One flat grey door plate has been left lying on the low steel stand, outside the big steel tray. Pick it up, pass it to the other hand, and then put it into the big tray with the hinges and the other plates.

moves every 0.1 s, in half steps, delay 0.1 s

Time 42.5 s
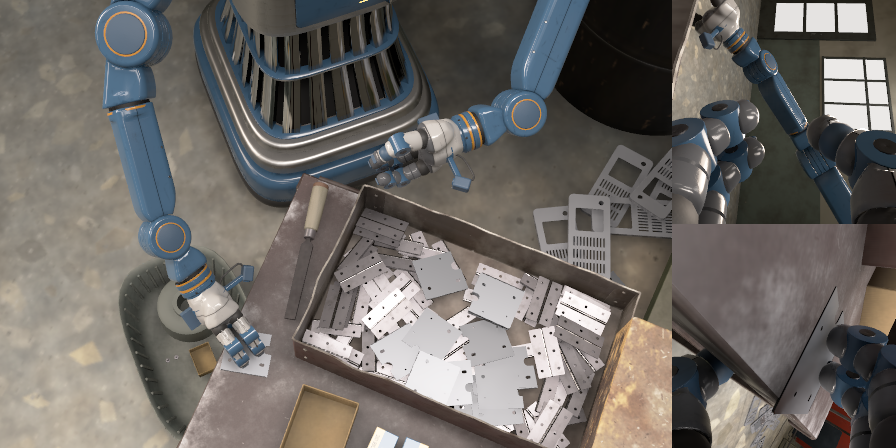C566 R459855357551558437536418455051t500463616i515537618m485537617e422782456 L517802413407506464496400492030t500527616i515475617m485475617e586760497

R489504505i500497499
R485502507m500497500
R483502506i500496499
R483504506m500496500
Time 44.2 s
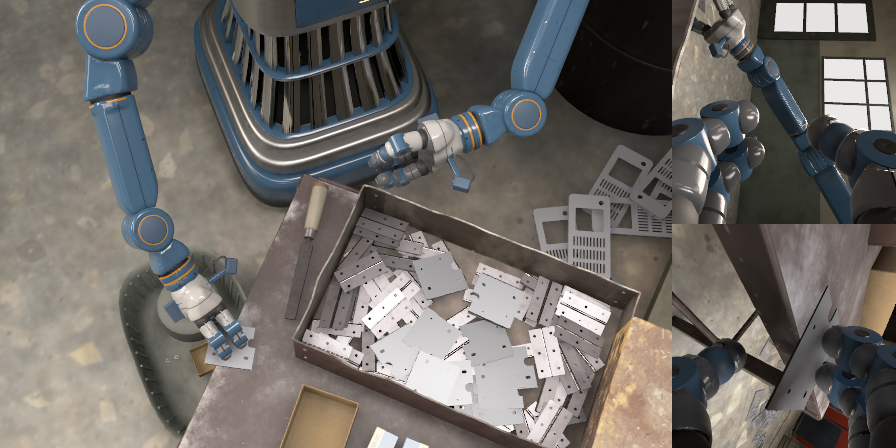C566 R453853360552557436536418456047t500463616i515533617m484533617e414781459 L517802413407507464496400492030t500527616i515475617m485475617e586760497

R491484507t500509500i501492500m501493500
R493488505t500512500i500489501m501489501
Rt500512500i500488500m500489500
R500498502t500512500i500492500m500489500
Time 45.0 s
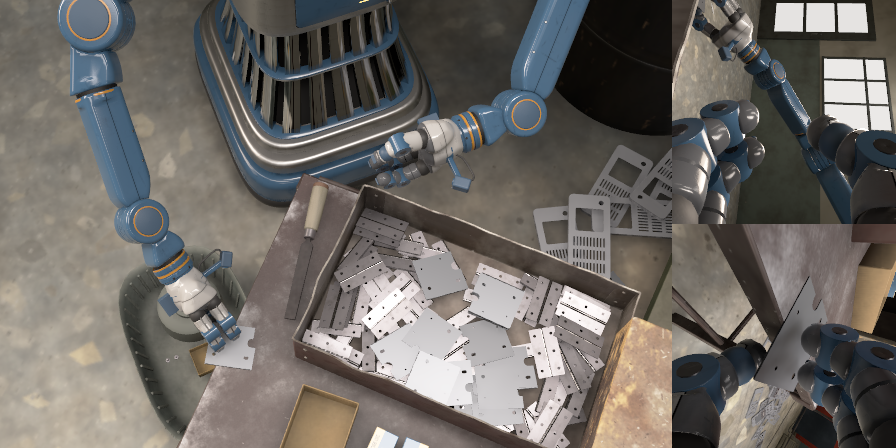C566 R451850361551558436536418455020t500477616i515520618m485521617e409778460 L517802413407507464496400492030t500527616i515475617m485475617e586760497

Rt500505500i500494500m500495500
Rt500506500i500493502m500494500
Rt500505500i500493502m500493502
Rt500505500i500492501m500493503
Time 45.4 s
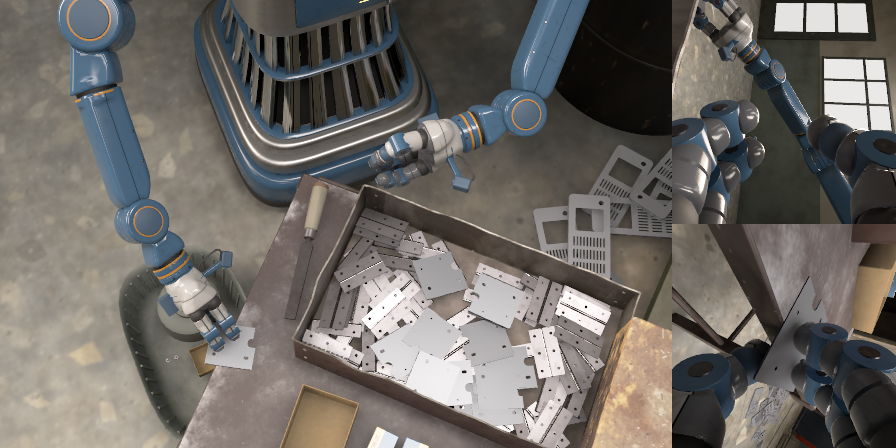C566 R451850361551558437536418455009t500483616i515515620m485515618e409778460 L517802413407507464496400492030t500527616i515475617m485475617e586760497

Rt500501499i500495499m500492500
Rt500503498m500495498
Rt500506496i500495497m500496496
Rt500510495i500493496m500495496
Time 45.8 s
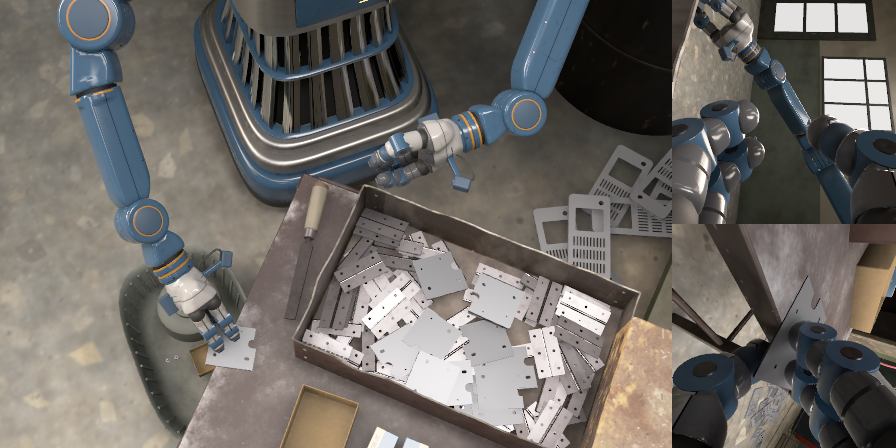C566 R451850361552557436536418456005t500484617i515512621m485511620e409778460 L517802413407506464496400492030t500527616i515475617m485475617e586760497

Rt500510495i500492496m500494496
Rm500493496
Rt500507496i500491495m500492495
hold
hold
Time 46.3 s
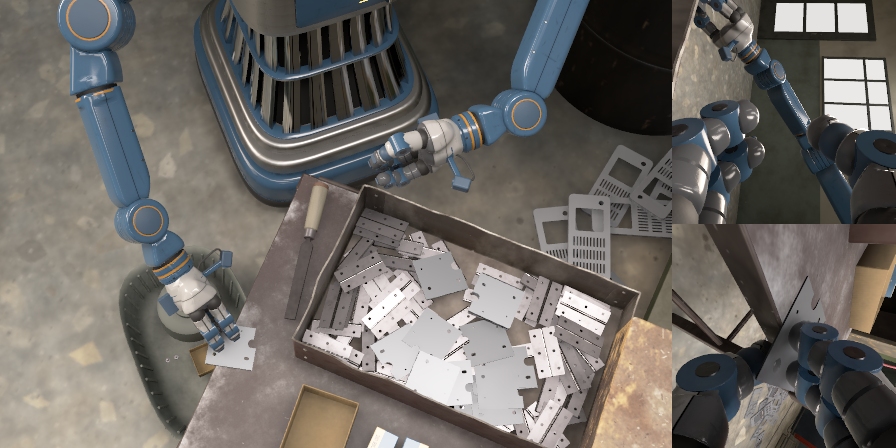C566 R451850361552557436536418456003t500486616i515512620m485512619e409778460 L517802413407506464496400492030t500527616i515475617m485475617e586760497

R500490500500498500500
R502472500498492496500
R508442505497484490500
R515420512493478485500i500494497m500495498
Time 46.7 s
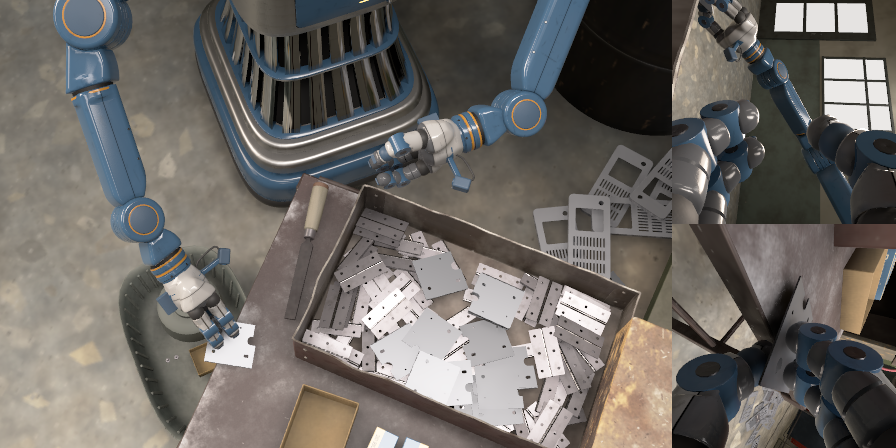C566 R452846361556555438536416458000t500488615i515510619m485510618e408777460 L517802413407506464496400492030t500527616i515475617m485475617e586760497

R524414522492474483500
R531422535490472481500t500503498m500496498
R536430544490472479500
R539436550490472479500
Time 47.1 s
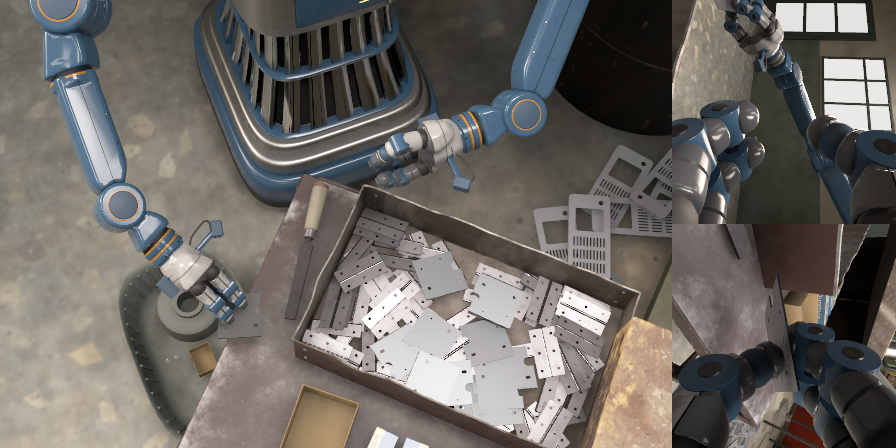C566 R457828367573543447531410470000t500489614i515509619m485509618e400773464 L517802413407506464496400492030t500527616i515475617m485475617e586760497

R541440554490472481500
R543444556492472481500
R545448557492472479500
R547450559490472479500
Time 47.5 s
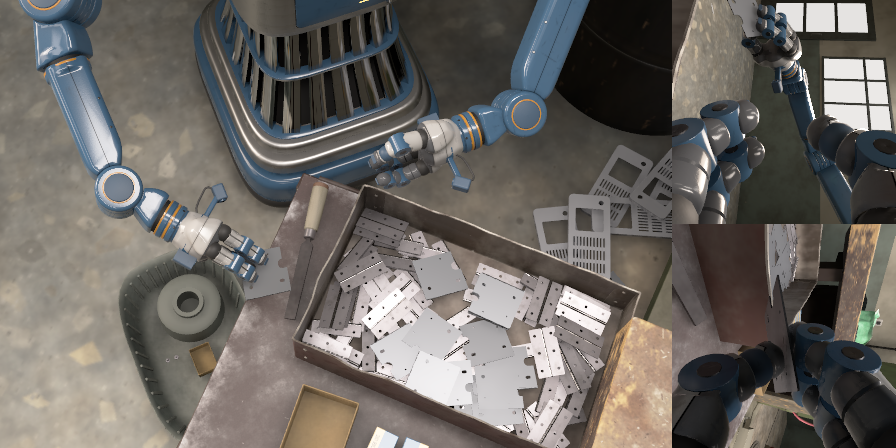C566 R466815379588528462523404482000t500489614i515508619m485509618e395774469 L517802413407506464496400492030t500527616i515475617m485475617e586760497

R548454561490472481500e502524516
R550458563490472481500
R552464563492472479500
R554466564492472481500
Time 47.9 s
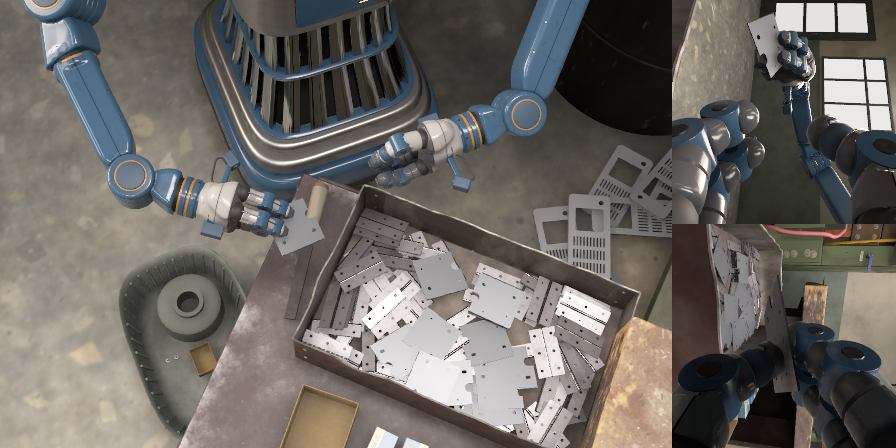C566 R477806393597512480511401493000t500489614i515508619m485509618e395779472 L517802413407506464496400492030t500527616i515475617m485475617e586760497

R549470557492476483500
R538476546493480485500
R527484533495486489500
R520488522497490494500
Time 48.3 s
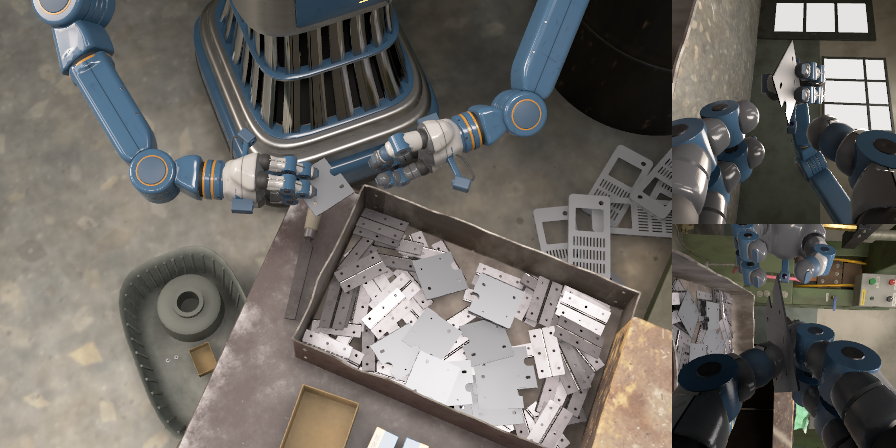C566 R486800404600500496500400499000t500489614i515508619m485509618e398783473 L517802413407507464496400492030t500527616i515475617m485475617e586760497

R509494513
R502498504500498498500
hold
hold
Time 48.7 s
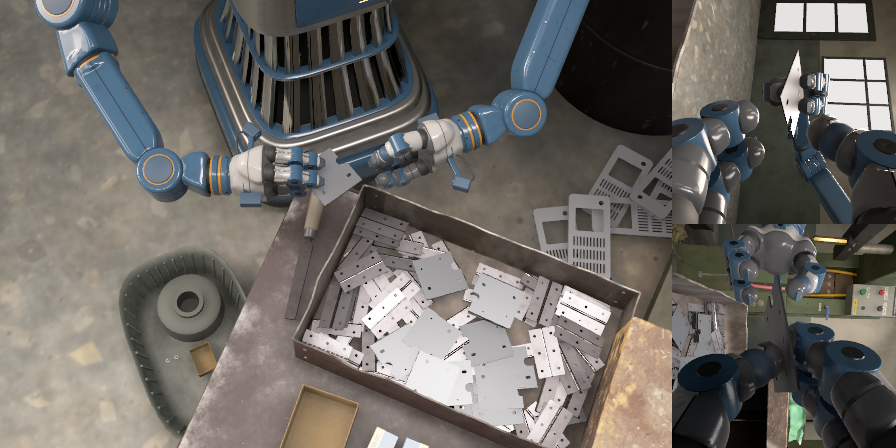C566 R488799406600497499497400500000t500489614i515508619m485509618e398783473 L517802413407507464496400492030t500527616i515475617m485475617e586760497

L486502497498500502500
L473504491498500504500
L463502486498500504500
L457500486498498504500t500497500i500503500m500503500
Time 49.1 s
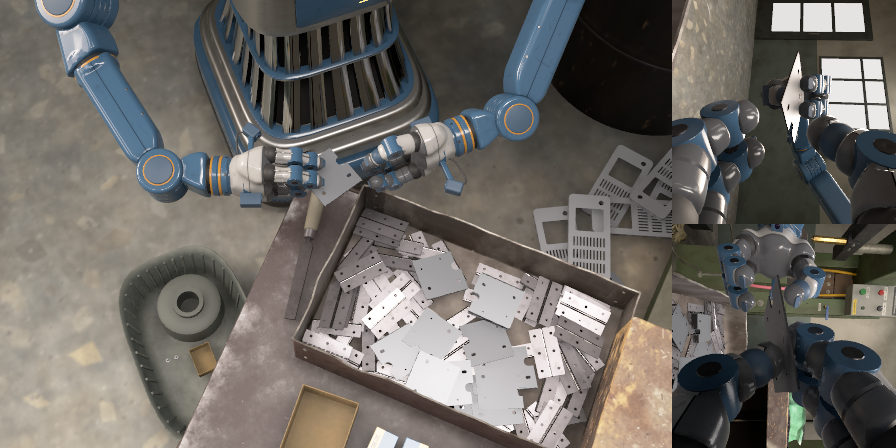C566 R488799406600497499497400500000t500489614i515508619m485509618e399784473 L513803412407504464498400493030t500527616i515475617m485475617e585762496

L455496486t500495500i500505500m500505500
L457492484
L467492487t500495500i500505500m500505500
Rt500503499m500495497 L479494492t500495500i500505500m500505500
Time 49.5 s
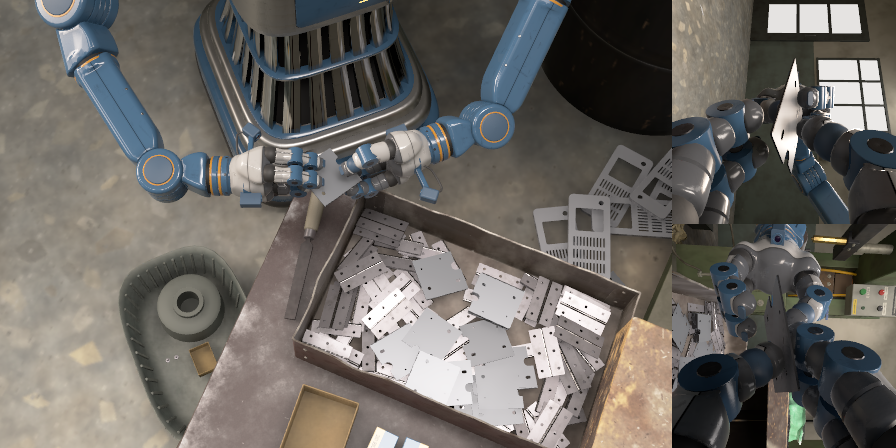C566 R488799406600497499497400500000t500489614i515508619m485509618e399784473 L504802408407503464499400494022t500523616i515478617m485478617e579764492

L488498497t500498499i500502499m500502499
L496500500t500498500i500502500m500502500
Lt500498499i500502499m500502499
Lt500496499i500504499m500504499
Lt500496500i500504500m500504500
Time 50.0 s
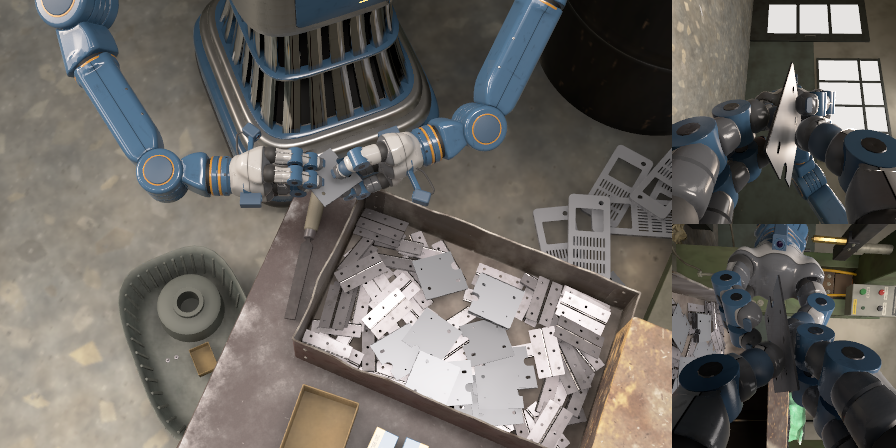C566 R488799406600497499497400500000t500489614i515509619m485509617e399784473 L502801408407503463499400494016t500520616i515482617m485482617e578764491

Lt500496501i500504501m500504501
Lt500497501i500504501m500504501
Lt500496500i500506503m500506503
Lt500495500i500507502m500507502
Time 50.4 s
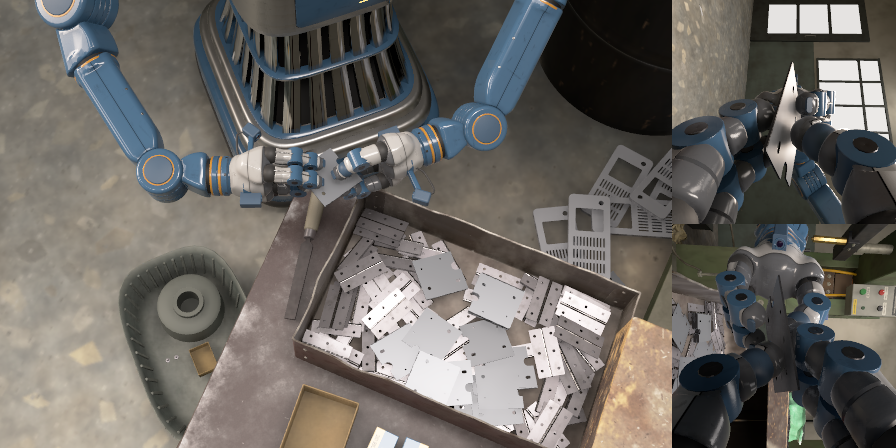C566 R488799406600497499497400500000t500489614i515509619m485509617e399784473 L502801408407503463499400494008t500516616i515485618m485485618e578764491

Lt500495500i500507500m500507500
Lt500495500i500507497m500507497
Lt500498499i500504498m500504498
Lt500496497i500504498m500504498
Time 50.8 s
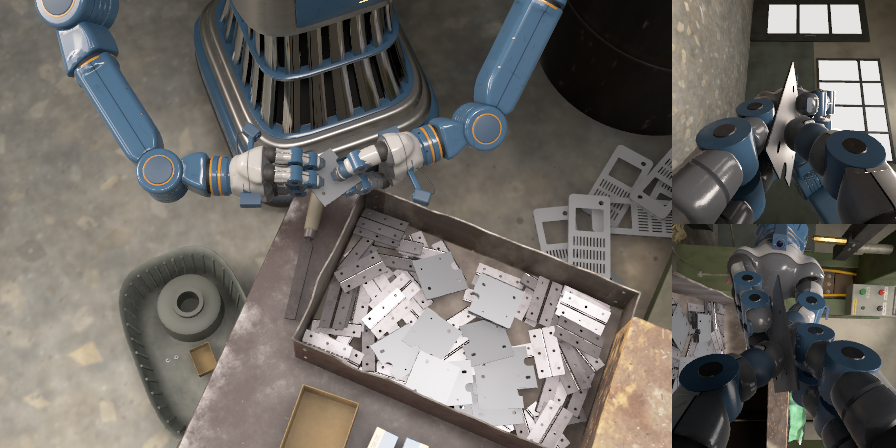C566 R488799406600497499497400500000t500489614i515509619m485509617e399784473 L502801408407503463499400494000t500511616i515490620m485491620e578764491

Lt500493494i500505498m500505498
Lt500492494i500505498
hold
R500498500t500502499i500496499m500496499
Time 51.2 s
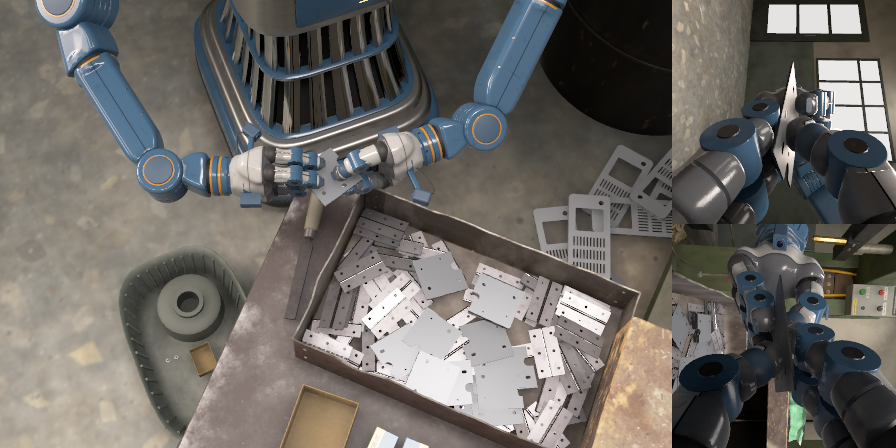C566 R488799406600497499497400500000t500489614i515509619m485509617e399784473 L502801408407503463500400494000t500512616i515492619m485493619e578764491

Rt500501500i500499500m500499500
Rt500499500i500501498m500501498
Rt500499500i500505499m500502498
Rt500498500i500504498m500504500
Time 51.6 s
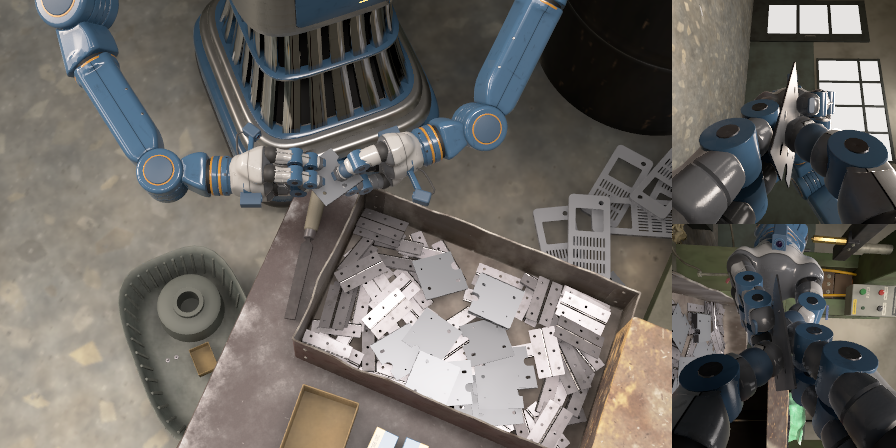C566 R488799406600497499497400500000t500488615i515509619m485509618e399783473 L502801408407503463499400494000t500511615i515492619m485492619e578764491

Rt500497499i500506500m500503499
Rt500493500i500507500m500507500
Rt500489500i500509500m500509500
Rt500491501i500508500
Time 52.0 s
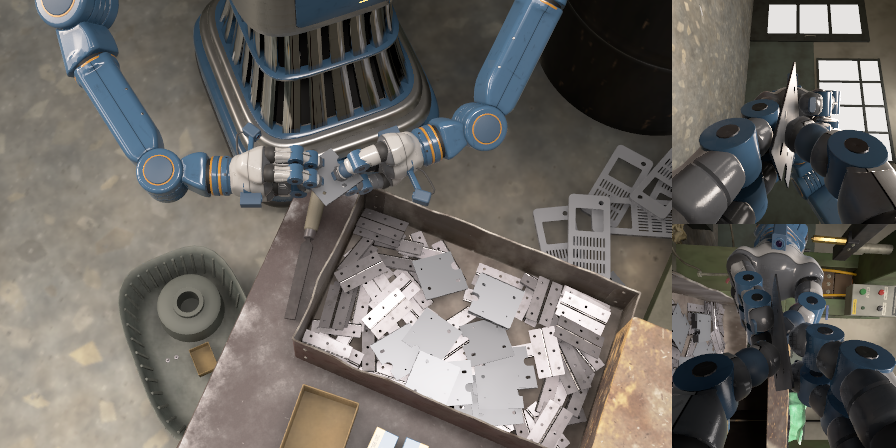C566 R488799406600497499497400500005t500485614i515513617m485512616e399783473 L502801408407503463499400494000t500511615i515493619m485492620e578764491

Rt500495501
Rt500498501m500504501
hold
Rt500497500i500504500m500504500
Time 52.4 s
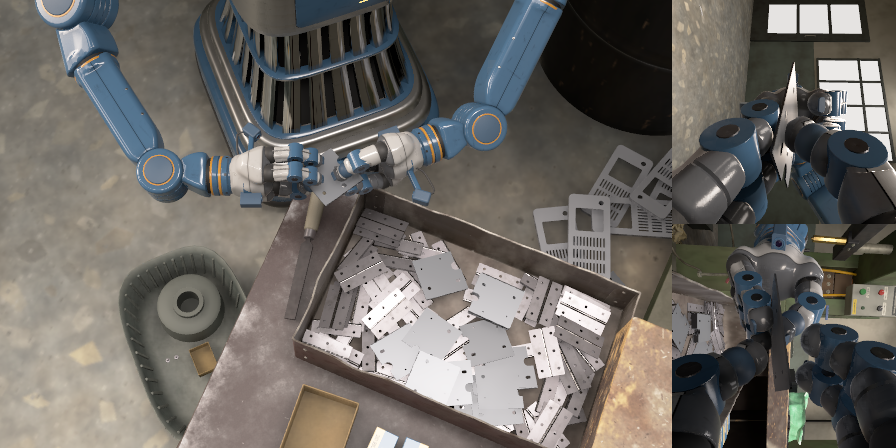C566 R488799406600497499497400500020t500477616i515521617m485520617e399783473 L502801408407503463499400494000t500511615i515493619m485492620e578764491

R492498501t500492500i500509500m500509500
R480496500t500486500i500514500m500514500 L502498500
R462492500t500482500i500518500m500518500 L507500495502494498500
R445488503t500481500i500520500m500520500 L515502487505488494500
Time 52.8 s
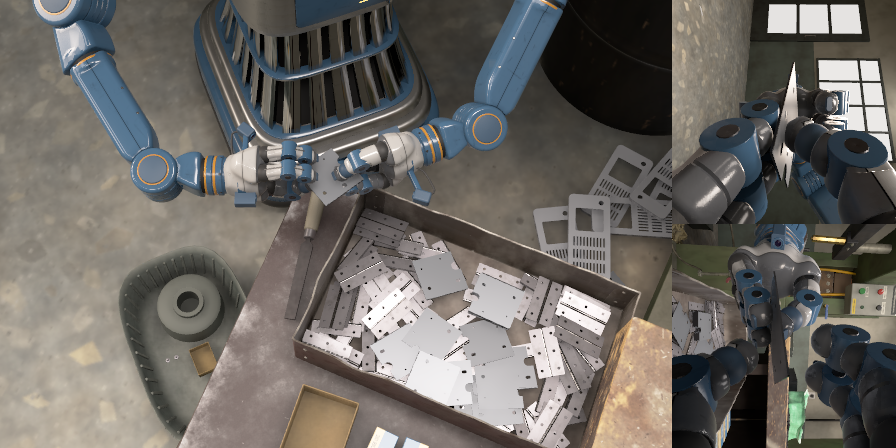C566 R485799406600497499497400500037t500469616i515529617m485529617e398783474 L502801407407503463499400493000t500511615i515493619m485492620e578764491

R429484503t500480500i500521500m500521500 L526504478509480491500
R417482502t500480500i500521500m500521500 L535506471511474489500
R415482502t500481500i500519500m500521500 L537508467513470487500
R420482500t500480500i500519500m500520500 L537508467513468485500
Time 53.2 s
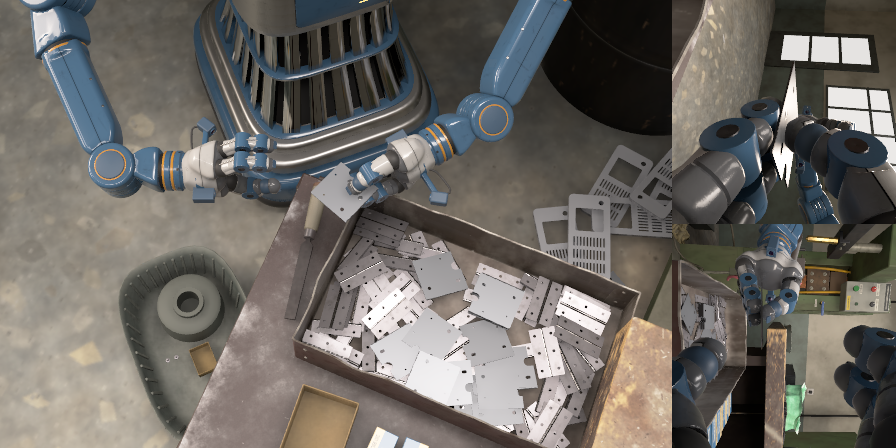C566 R469795406600497499497400500081t500447616i515551618m485551618e391779477 L508803402415513449494401486000t500511615i515493619m485492620e581761493

R436486500t500484499i500515500m500515500 L537506469513468485500
R452488501e489494511 L537506469513470487500
R468492501i500506499m500505499 L537506467511470487500i500503498m500506497
R482496500 L537506467511470487500
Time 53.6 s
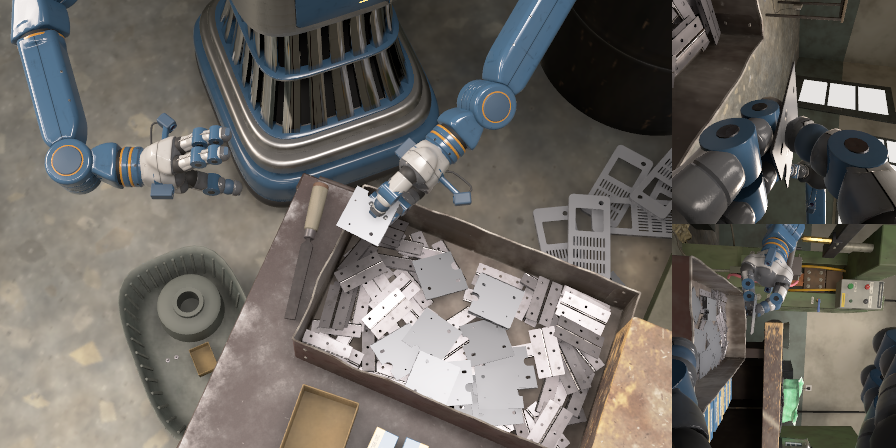C566 R456793406600497499497400500115t500429616i515568618m485569618e387776480 L517805395431527433489404473000t500511615i515493619m485492620e585758495

L537508467513470487500
L537508467513470485500
L537506467513468485500
L535506469511468487500
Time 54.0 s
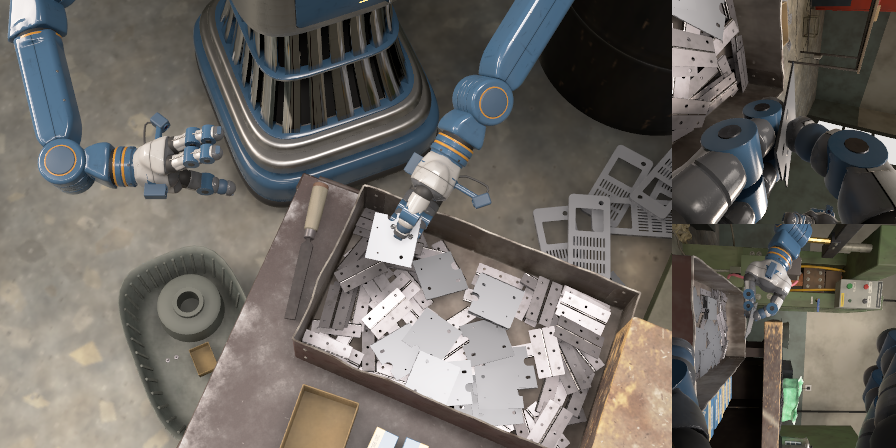C566 R455792406600497499497400500115t500428615i515570617m485570617e386776481 L525806388451540423486409461000t500511615i515493619m485492620e585755494

L535510469511470487500
L535514469513470487500
L535518469513468485500
L531524471513470485500t500492495i500501499e463492470
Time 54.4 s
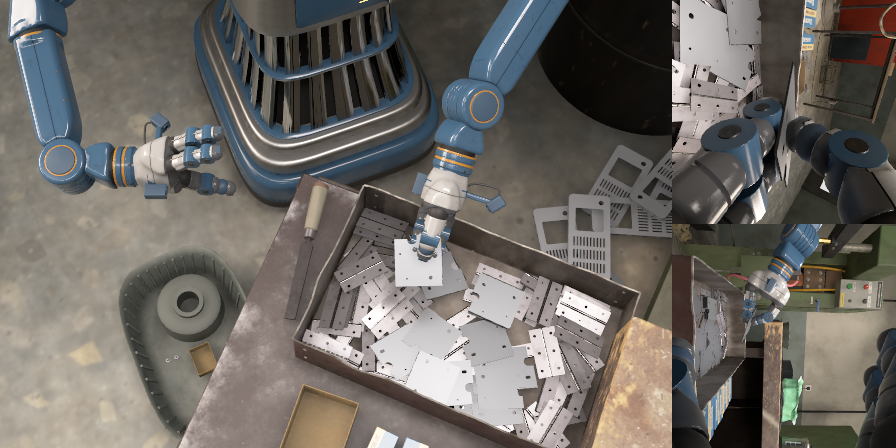C566 R455792406600497499497400500115t500428615i515570617m485570617e386776480 L533809381474552418488414450000t500511615i515493619m485492620e581753490

L529532473513470487500e457498470
L529540475511468487500e451510471
L526550476512468485500e439520470
L524554478513470485500
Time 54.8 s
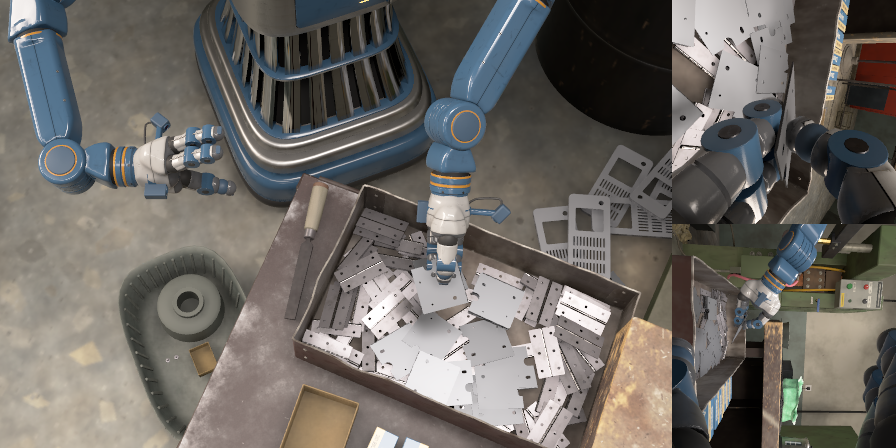C566 R455792406600497499497400500115t500428615i515570617m485570617e386776481 L539817375499561421493421439000t500511615i515493619m485492620e572754484

L520552482511474487500
R500500502 L517546486509476489500
L515538487509480493500
L509530491507486495500
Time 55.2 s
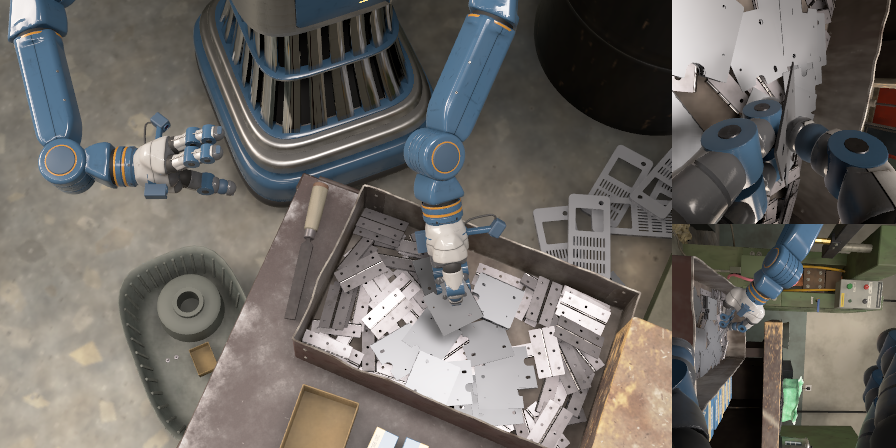C566 R455792406600497499497400500115t500428615i515570617m485570617e386776481 L544828371519567428499427432000t500511615i515493619m485492620e556759478

L504528496502492496500
L502526500
L500520500
L500516500
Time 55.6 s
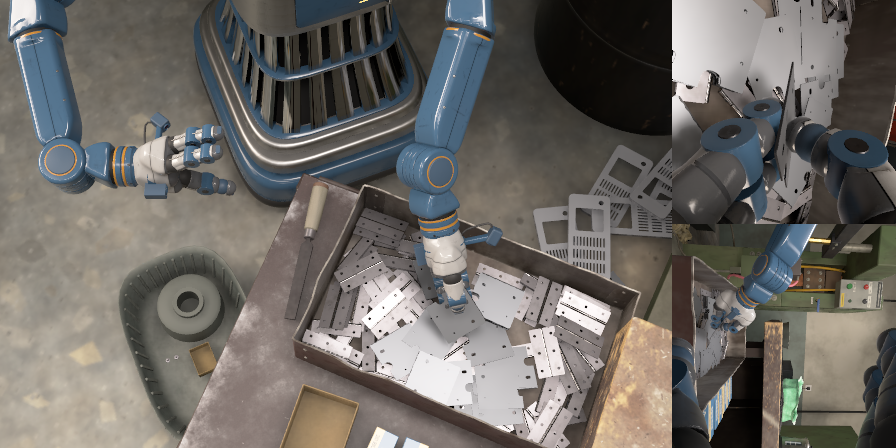C566 R455792406600497499497400500115t500428615i515570617m485570617e386776481 L545834370524568430501428431000t500511615i515493619m485492620e546764477

L498512500
L500506500
L500502500
hold
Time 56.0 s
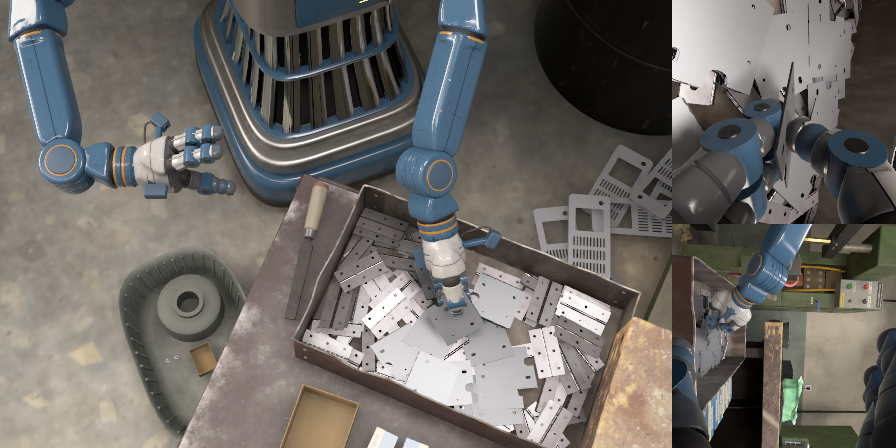C566 R455792406600497499497400500115t500428615i515570617m485570617e386776481 L545837370524567430501428431000t500511615i515493619m485492620e543766477

hold
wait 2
L500494500t500496498i499500500m500503499
L500490502t500501500i500499500m500501500
L499490506504500500500m500499499
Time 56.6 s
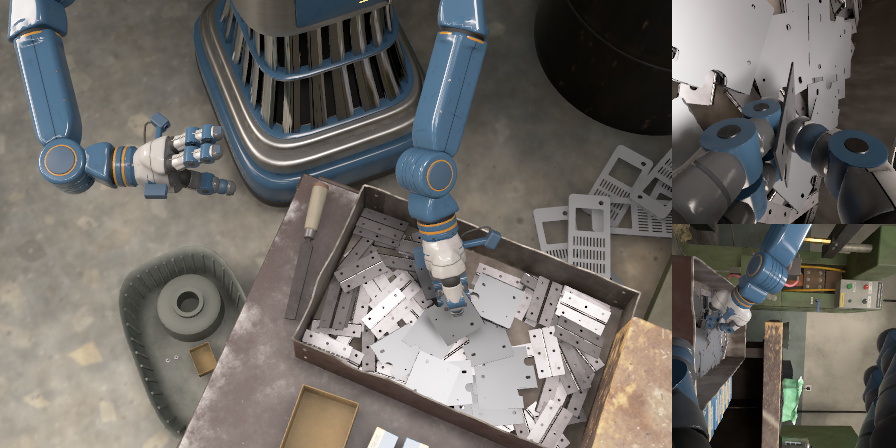C566 R455792406600497499497400500115t500428615i515570617m485570617e386776481 L545836370524567430501428431000t500511615i515493619m485492620e543766477

L497492510508500503500t500502500i500498501m500500496
L495494514514500505500t500502500i500498499m500496497
L494496520518500506500t500503499i500494499m500493499
L492496521518500506500t500506500i500488498m500487501
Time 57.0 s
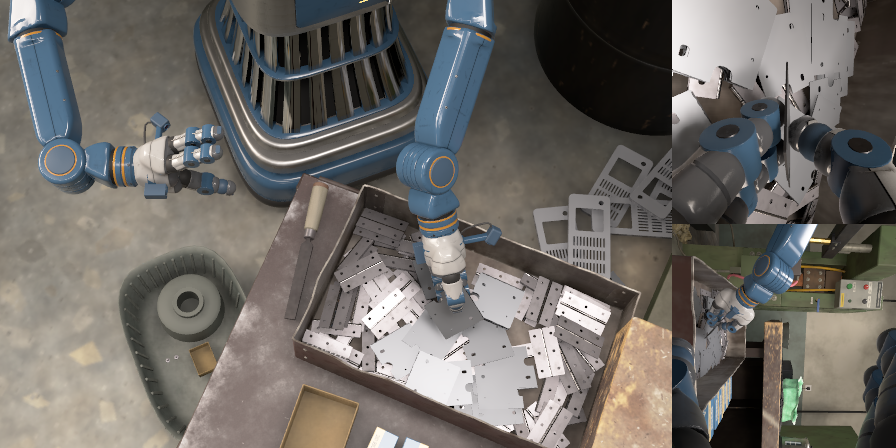C566 R455792406600497499497400500115t500428615i515570617m485570617e386776481 L544835372523572434502432427000t500514616i515492620m485492617e547764477

L492494521518500506500i500489498m500491500
L492494521520500506500t500503500i500492499m500495500
L492492519518500506500i500496500
L494488516516500506500t500502500i500496500m500498500
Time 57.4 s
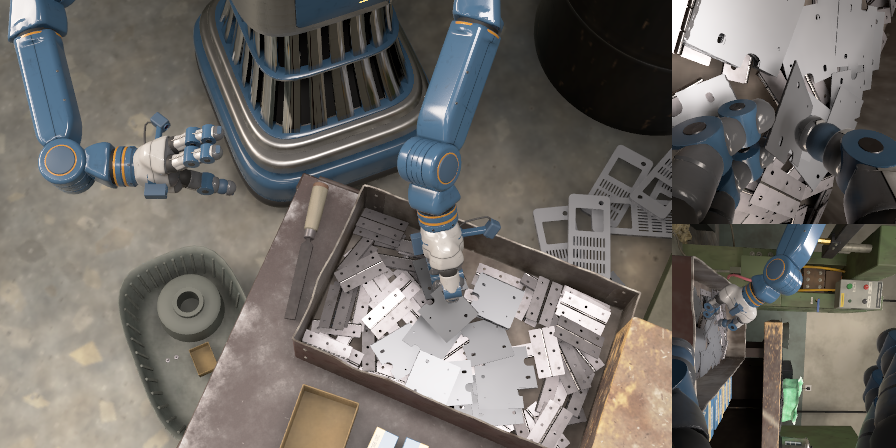C566 R455792406600497499497400500115t500428615i515570617m485570617e386776481 L543834376519581445505443418013t500519616i515484617m485482617e549761476

L497480514512500505500t500504500i500496500m500497500
L497462508506500503500t500507500i500493500m500494500
L500442504t500503500i500497500m500497500
L500420500t500507500i500493500m500493500
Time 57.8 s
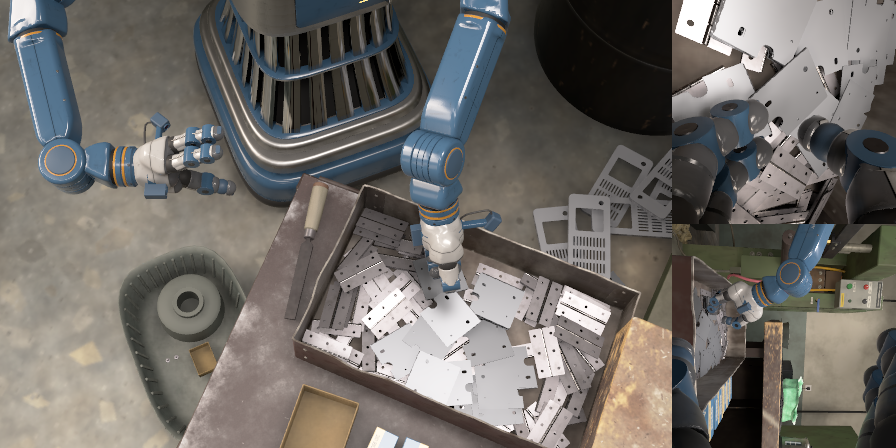C566 R455792406600497499497400500115t500428615i515570617m485570617e386776481 L541829379517586452506450414019t500522615i515480617m485480617e552757476

L500402500t500503500i500497500m500496500
L497394506t500508500i500492500m500492500
L497396512t500503500i500497500m500497500
L494412520t500507500i500492500m500492500e531452509
